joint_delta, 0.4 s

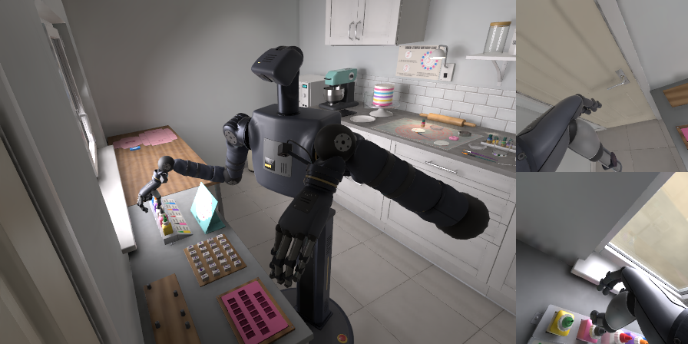R joints -18 27 48 112 34 -78 1, 341 -577 168, 0 0 -100, 87 -49 0, 37, tips 15 21 124, 24 73 125, 6 73 126, -10 40 66, -22 39 59. L joints 71 71 -37 122 76 -97 42, 466 325 474, 0 0 -100, -100 0 0, 96, tips 15 12 123, 21 -106 124, 4 -106 125, -13 -107 122, -28 -104 102. Torso joints 802. Base. Camera 809 578 860, -64 -63 -44, -67 74 -7

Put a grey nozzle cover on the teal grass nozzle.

R545507364509516518460501t500500500i500500500m500500500r500500500l500500500 B500500500
